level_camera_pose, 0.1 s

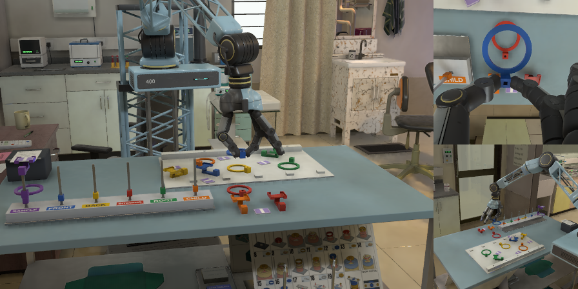R 68 381 1309, 4 100 -1, 99 -4 16, 10, tips 0 -18 175, 30 105 172, 0 15 177, -30 100 174. Base. Camera 524, 0 27 96, 100 1 0
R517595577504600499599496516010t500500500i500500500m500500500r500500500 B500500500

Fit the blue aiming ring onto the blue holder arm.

R502590574504600500599496516000t500518492i500503498m500472486r500499501
